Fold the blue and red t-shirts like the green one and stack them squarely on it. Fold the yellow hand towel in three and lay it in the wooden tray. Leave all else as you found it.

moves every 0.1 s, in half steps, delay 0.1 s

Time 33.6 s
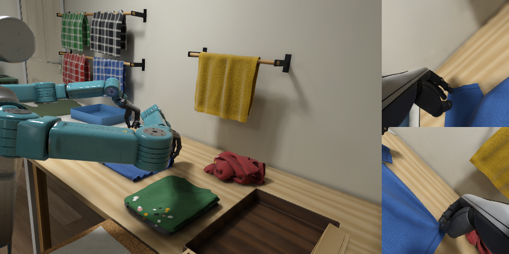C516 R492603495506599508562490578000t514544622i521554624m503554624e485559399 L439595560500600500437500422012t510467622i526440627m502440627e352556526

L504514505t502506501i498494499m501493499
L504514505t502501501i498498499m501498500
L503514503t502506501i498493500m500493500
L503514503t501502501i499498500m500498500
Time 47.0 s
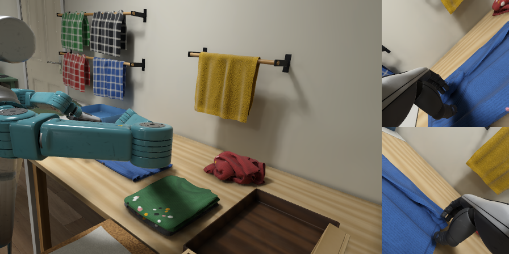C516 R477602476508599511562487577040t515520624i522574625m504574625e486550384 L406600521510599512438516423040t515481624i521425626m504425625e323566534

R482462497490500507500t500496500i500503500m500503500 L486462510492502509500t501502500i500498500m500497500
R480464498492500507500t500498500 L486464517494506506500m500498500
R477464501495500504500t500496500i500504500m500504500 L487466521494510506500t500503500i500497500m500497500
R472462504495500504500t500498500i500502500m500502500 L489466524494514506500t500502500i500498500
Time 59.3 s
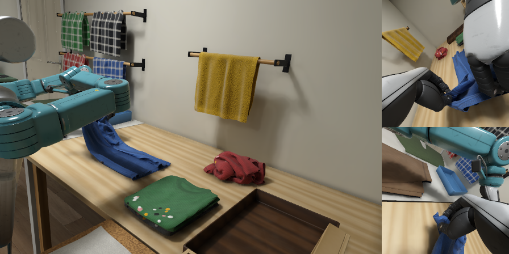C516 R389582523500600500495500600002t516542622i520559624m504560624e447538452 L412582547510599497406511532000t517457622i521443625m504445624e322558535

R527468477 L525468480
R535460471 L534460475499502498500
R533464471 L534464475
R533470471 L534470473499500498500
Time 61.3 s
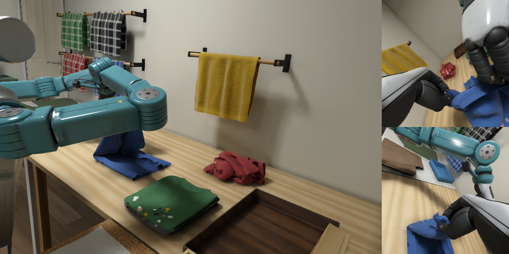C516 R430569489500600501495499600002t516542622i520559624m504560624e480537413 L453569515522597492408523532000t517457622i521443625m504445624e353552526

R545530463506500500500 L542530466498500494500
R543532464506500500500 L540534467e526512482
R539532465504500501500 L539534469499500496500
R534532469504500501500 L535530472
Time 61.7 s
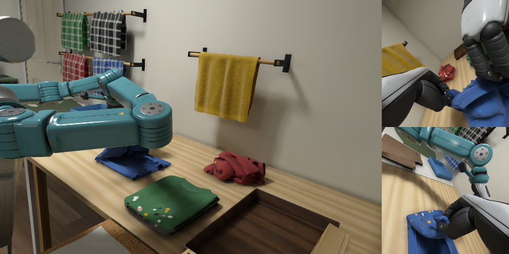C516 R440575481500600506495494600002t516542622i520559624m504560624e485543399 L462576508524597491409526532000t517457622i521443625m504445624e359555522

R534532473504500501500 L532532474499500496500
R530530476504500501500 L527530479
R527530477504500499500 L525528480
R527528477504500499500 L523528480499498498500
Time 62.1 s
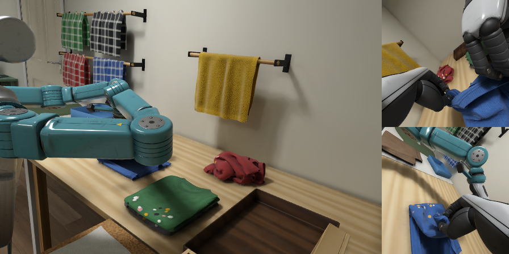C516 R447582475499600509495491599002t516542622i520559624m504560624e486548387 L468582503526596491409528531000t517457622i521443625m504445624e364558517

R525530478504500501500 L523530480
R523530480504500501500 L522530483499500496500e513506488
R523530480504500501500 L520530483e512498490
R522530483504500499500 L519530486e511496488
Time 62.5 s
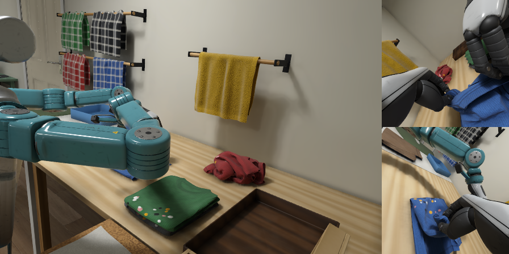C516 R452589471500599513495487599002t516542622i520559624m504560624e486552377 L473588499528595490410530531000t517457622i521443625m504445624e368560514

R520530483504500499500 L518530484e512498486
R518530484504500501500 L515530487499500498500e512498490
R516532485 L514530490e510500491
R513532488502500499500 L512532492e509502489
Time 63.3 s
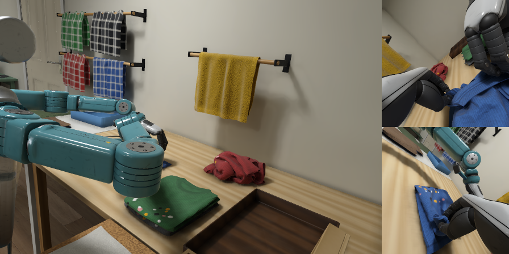C516 R458600466500598517494483598002t516542622i520559624m504560624e483556365 L478600494529595490410531531000t517457622i521443625m504445624e372560509

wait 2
Rt501509497 Lt500494498i499508497m500501500
R500500500i500492497m501496499 Lt499504501i500501499m500497501
R501502498t500504498i500494498m501498499 L502502499t498511502i500496500m500493501
R503502497t499495501i501500500m500501500 L504502499t498511502m500494501
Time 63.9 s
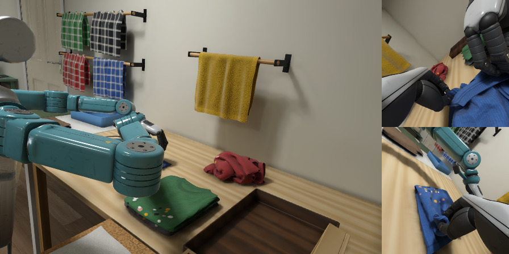C516 R458600466500598517495483598003t516542622i520559624m504560624e483556365 L478600494529595490410531531000t517457622i521443625m504445624e372560509

R503502495t499486503i501507501m500505501 L505502496t499514502i500492501m500492501
R505500494t499488503i500506501m500504501 L507502496t500506501i500496500m500497500
R505500494t500486502i500509501m500507501 L507502496t500507501i500494500m500494500
R505500496t500496500i500502500m500502500 L509500495t500502500i500498500m500498500
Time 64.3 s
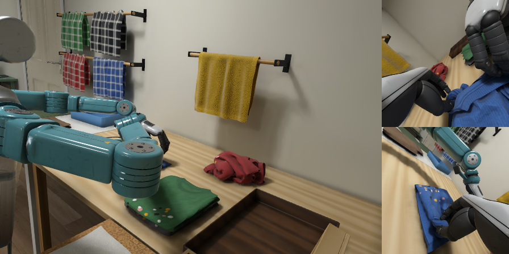C516 R458600465500598517495483598017t515532624i521563625m504564625e483556364 L479600494529595490410531531019t515470624i521436625m504436625e373561508

R505500496t500494500i500505500m500506500 L509500495t500505500i500495500m500495500
R506500494t500499500i500501500m500501500 L508500493t500502500i500498500m500498500
R510500491t500496500i500504500m500504500 L510500493499500498500t500504500i500496500m500496500
R514500490t500498500i500502500m500501500 L512500492
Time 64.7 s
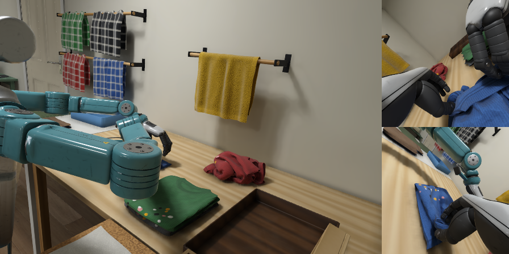C516 R460600464500598517494483598029t515525625i521568625m504569625e482555362 L481600493529595490410531531027t515474624i521432625m504432625e375561506

R517500488t500497500i500503500m500503500 L515500489499500496500
R519500486 L519500486499500496500t500502500i500498500m500498500
R520500483t500498500i500502500m500502500 L521500485498500494500i500499500
R521500481t500498500i500502500m500502500 L520500483498500494500t500502500i500498500m500498500
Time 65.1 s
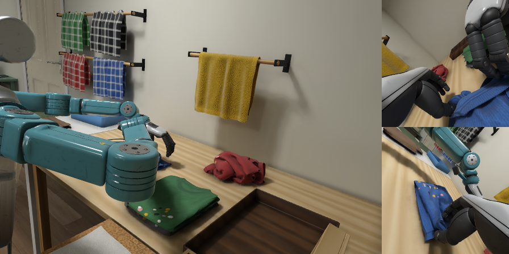C516 R463600461500598517495483598034t515522625i521571625m504571625e481555359 L484601491531594489411533530032t515477624i521429625m504429625e378561502

R521500481 L517500488498500494500i500499500
R520498483t500498500i500502500m500502500 L514498490498500494500t501503500i500497500m500498500
R520490483498502501500t500497500i500502500m500502500 L510492493498500494500i500498500m500498500
R518478484496506501500 L507482496498502494500t500503500i500497500m500497500
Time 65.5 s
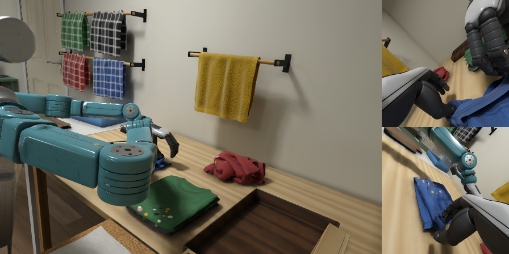C516 R467600458500598517495483598038t515521625i521573625m504573625e479554354 L488600488535593487412537530036t515479624i521427625m504427625e380563497

R514466485496510499500t500496500i500503500m500503500 L505472496498504494500t500503500m500497500e504484499
R513460488496512499500t501498500i500502500m500502500 L503466497499506496500i500498500e504476499
R512462490496512499500t501496500i500504500m500504500 L500468500499506498500t500503500i500497500m500497500
R512466490496512501500t500498500i500502500m500502500 L495472504500506500500
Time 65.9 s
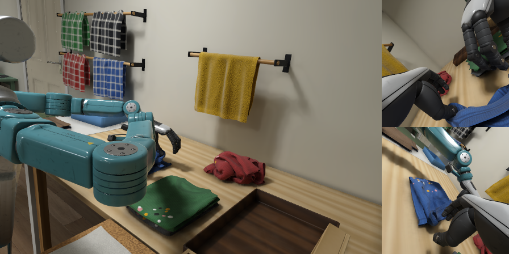C516 R471594454501599515501485599044t515517625i521576625m504576625e478552352 L490595487538591485414541532043t515482624i521424625m504424625e381560497

R510468493496514501500t500496500i500504500m500504500 L486472509500506500500t500503500i500497500m500497500
R511468495496514501500t500498500i500502500m500502500 L479472513502504501500
R511468496496516499500t500497500i500504500m500503500 L470474518501504502500t500503500i500497500m500497500e476480543
R511470496496516499500i500502500 L464476519501506504500
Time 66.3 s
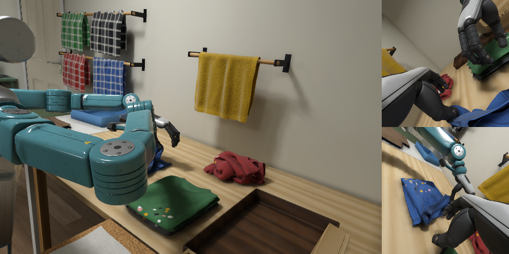C516 R473587453501599512510488599051t515514625i521580625m504580626e478551351 L487589488537592485416540536049t515485624i521421625m504421625e379557501

R510470497498518501500t500497500i500503500m500503500 L457474524501506504500t500504500i500496500m500497500
R510470499498518501500 L453474525502506506500t500502500i500498500
R509470501498520501500t500497500i500503500m500503500 L447474531502506506500t500503500i500497500m500497500
R507474502498520501500i500502500 L447478531502506506500
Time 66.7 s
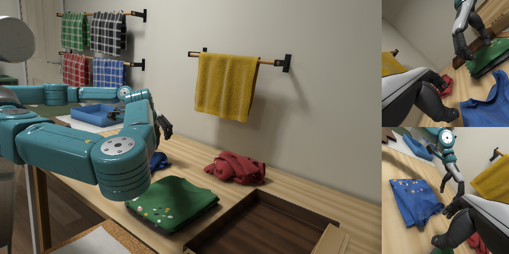C516 R476580452502600510523490597056t515511625i521583625m504582625e478550353 L478583493534593484416537539055t515488624i521418625m504418625e372553510

R503484503 L465486521502504506500
R501494502500504500500
hold
hold
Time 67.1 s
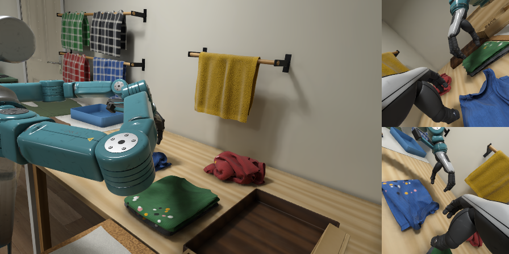C516 R477577452503600509532491594060t515509625i521584625m504584625e479549355 L471580497531594485416534542059t515490624i521416625m504416625e366551516

hold
hold
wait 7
L485508511501506502500
L469514522503512503500t500501500i500499500
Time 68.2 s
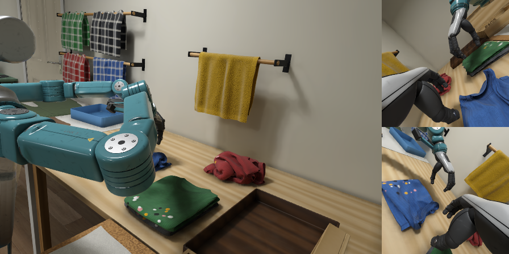C516 R477577452503600509532491594060t515509625i521584625m504584625e479549355 L471580497530594485416534542059t515490624i521416625m504416625e366551516

L461518531504514505500
L461516529504516505500
L461518529502514506500e486504515
L463518528502514506500m500499500
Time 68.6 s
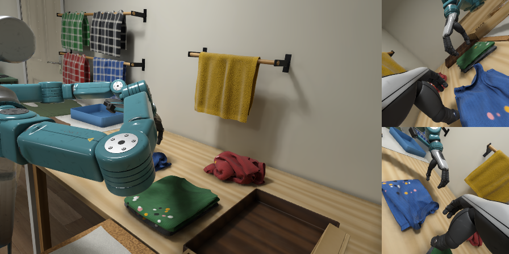C516 R477577452503600509532491594060t515509625i521584625m504584625e479549355 L463584503526595484420530551060t515491624i521415625m504416625e363554519

L463516530504514505500
L463518528504514505500
L461516529504514505500
L460518527504514505500t500501500
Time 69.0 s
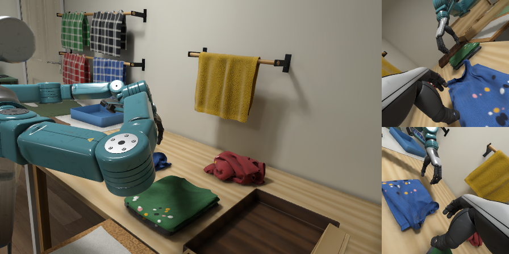C516 R477577452503600509532491594060t515509625i521584625m504584625e479549355 L455588509521596484424526560060t515491624i521415625m504415625e359555522

L463518528504514507500
L464516526504514505500
L477510515503508503500
hold
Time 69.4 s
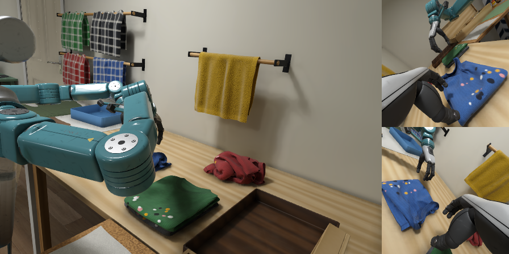C516 R477577452503600509532491594060t515509625i521584625m504584625e479549355 L447591514516598485430522568061t515491624i521415625m504415625e356556523

hold
hold
hold
R494502502501500504500
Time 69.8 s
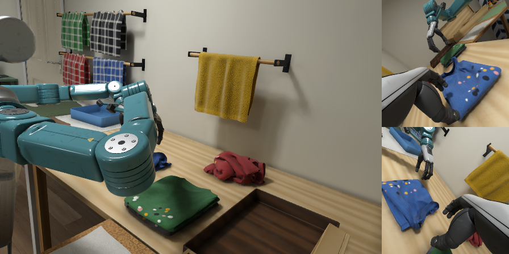C516 R477577452503600509532491594060t515509625i521584625m504584625e479549355 L446592515515598485430521569061t515492624i521415625m504415625e356557524

R485502507503502510500
R474502512505504517500
R462502518508504527500e502494508
R451502523509506537500e503494503
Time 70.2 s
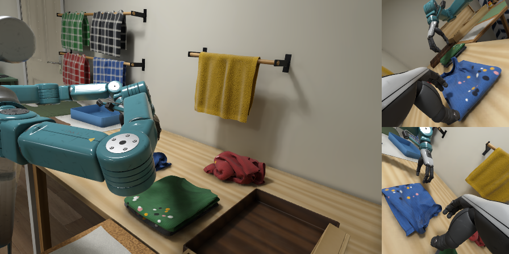C516 R472577454494599511535491593060t515509625i521584625m504584625e480549356 L446592515515598485430521569061t515492624i521415625m504415625e356557524

R441500526510508545500
R433496527510510553500
R425490527509514562500
R419484529505518572500
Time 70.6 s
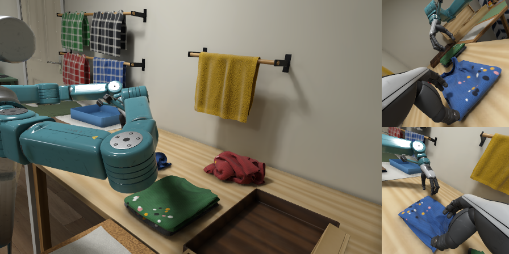C516 R458576460461590520543499590060t515509625i521584625m504584625e481549358 L446592515515598485430521569061t515492624i521415625m504415625e356556524

R417478530503520579500
R419468529499522586500e505500517
R423458530494524596500e505496517
R432452531487526602500
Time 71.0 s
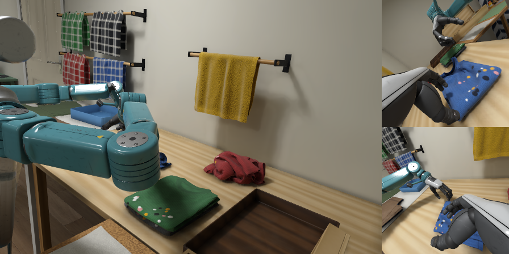C516 R439569467421553530549527583060t515509625i521584625m504584625e482550361 L446592515515598485430521569061t515492624i521415625m504415625e356557524

R445450532479528609500
R457448532472530615500
R473450535465532619500e507504517
R491458538458532624500e506502521
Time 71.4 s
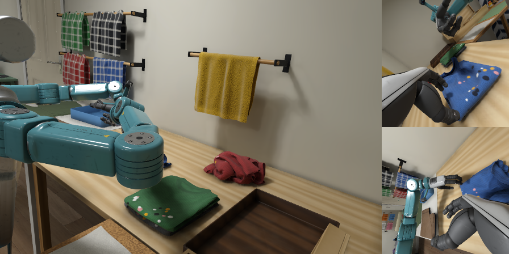C516 R427556474412487545523572566060t515509625i521584625m504584625e483551366 L446592515515598485430521569061t515492624i521415625m504415625e356556523

R508468541455532627500
R526472544454534629500
R546464547456536630500
R567454547461540633500
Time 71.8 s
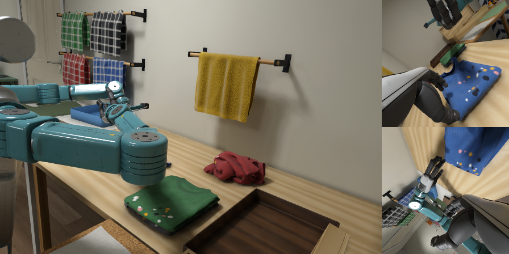C516 R432546485463444575459582540060t515509625i521584625m504584625e485552371 L446592515515598485430521569061t515492624i521415625m504415625e356557524

R581456540468542635500e504488520
R585472531473542636500e503488518
R582492523474540633500e502488520
R575512513477540630500e502490520
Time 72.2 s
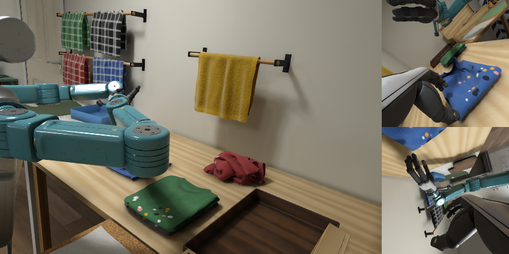C516 R452540493538466586415524547060t515509625i521584625m504584625e485550375 L446592515515598485430521569061t515492624i521415625m504415625e356557524

R568528502480542627500e501486518
R556540493483544622500e501482516
R541546483484546613500e501482516
R530552476486548605500e501486516
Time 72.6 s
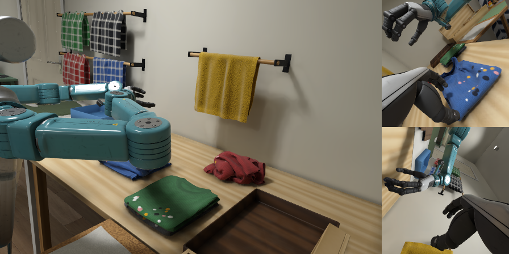C516 R467549492566530569442461572060t515509625i521584625m504584625e486547379 L446592515515598485430521569061t515492624i521415625m504415625e356557524

R522554470487550596500e500488519
R514552464489552587500e500486515
R506546458488554577500e501488516
R501542456489552566500e499488517
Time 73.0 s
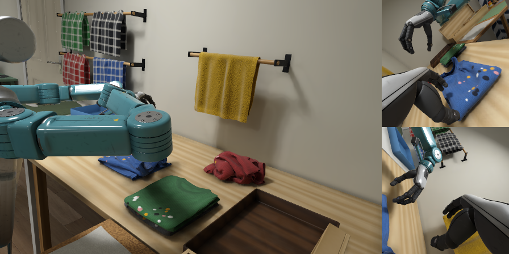C516 R470562484549576542506449586060t515509625i521584625m504584625e486544382 L446592515515598485430521569061t515492624i521415625m504415625e356557524

R499538454490550555500e500490513
R497532455489548547500e499486511
R495526456489544539500
R494520460490540530500
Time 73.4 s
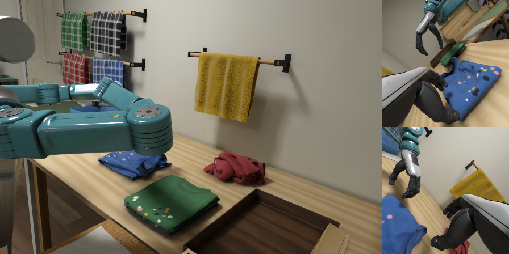C516 R469570474526594521553467578060t515509625i521584625m504584625e486542384 L446592515515598485430521569061t515492624i521415625m504415625e356556524

R495516464492536523500
R494512468493530517500
R496510474493522512500e499492504
R499506482495516510500e499492502
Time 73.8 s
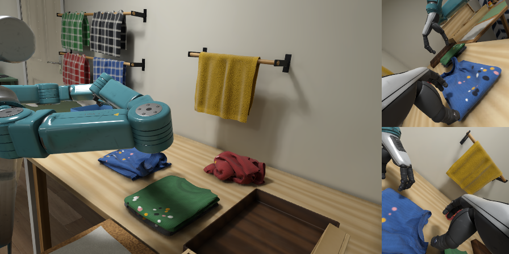C516 R467574466514598511575482564060t515509625i521584625m504584625e486541386 L446592515515598485430521569061t515492624i521415625m504415625e356556524

R498504488496512507500e499490502
R498500494e499494502
hold
hold
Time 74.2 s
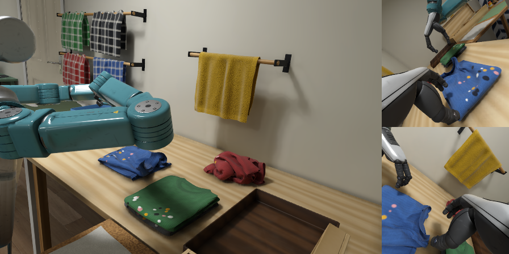C516 R467574464511599508580486558060t515509625i521584625m504584625e485539387 L446592515515598485430521569061t515492624i521415625m504415625e356557524

hold
R479504515501516498500
R456508528501532498500e486464596
R448512537501538496500e472450615
R452512534501538496500e466454607 L500502500
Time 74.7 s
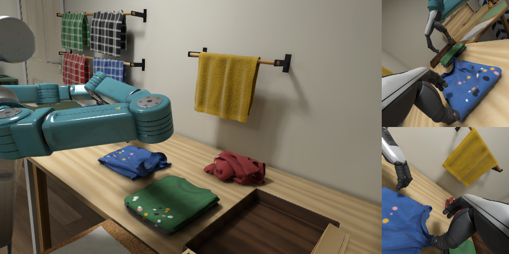C516 R462575466512599507586485549060t515509625i521584625m504584625e484536397 L446592515515598485430521569061t515492624i521415625m504415625e356556524

R453514531501534498500e457462599
R455516531501534498500t500499500m500501500e454468589 L502502499
R458518527501532496500e448470583 L500504500
R460518527501530496500e447474573 L500506500e500496500
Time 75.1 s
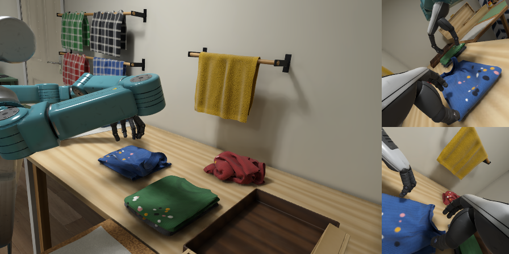C516 R452578473517598504595483525060t515509625i521584625m504584625e475528418 L446592515515598485430521569061t515492624i521415625m504415625e356557523

R462520526501528498500e447480564 L500506500e500496500
R463520524501526498500e449484558 L501502498
R467524523499524498500e451488551 L501506498
R470524524500522500500i500501500e451488544 L502506499
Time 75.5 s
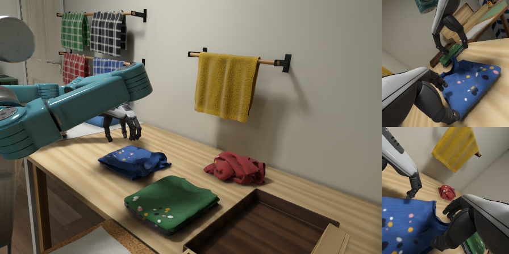C516 R444582478520598501598480504061t515509625i521584625m504585625e464523433 L446593515515598485430521569061t515492624i521415625m504415625e356557524

R471522521502520499500e453488537 L501504498
R472524519502520499500e451492538 L501506498
R476526518500518500500e456494532 L502508499
R479526515500514500500e466506527 L500510500
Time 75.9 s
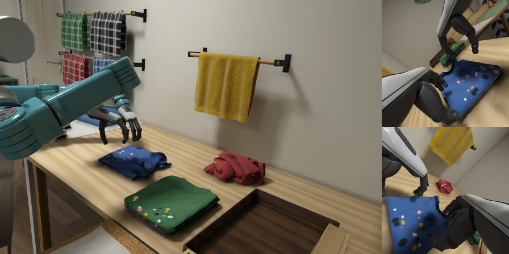C516 R438587483521598498597479488062t515509625i521585625m504585625e453521442 L446594514515598485430521569061t515492624i521415625m504415625e356557523

R481528514500512500500 L499512498
R481532514500512500500e483538528 L501516498
R481534514500512500500e489548526 L501518498
R485536511500512500500e494554523 L501522496
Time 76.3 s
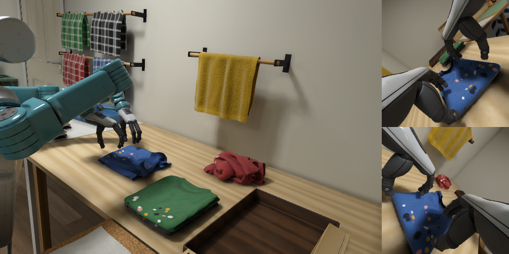C516 R434594486521598496595479478062t515509625i521585625m504585625e447525448 L446597514515598485430521569061t515492624i521415625m504415625e356559523

R488536508500508500500e493548519 L501524496
R494536506500504500500 L501526498
R497532503 L500524500
R498526501 L500520500
